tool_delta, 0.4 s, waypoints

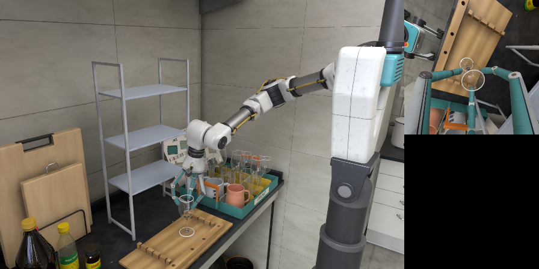R -55 596 1004, -17 98 6, -73 -16 66, 53, tips 0 -32 199, 29 16 199, -30 17 199. Base. Camera 746, 0 31 95, 100 -1 0

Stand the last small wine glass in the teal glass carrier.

R483517438500499501485t500510498i486492497m513492497 B500500500
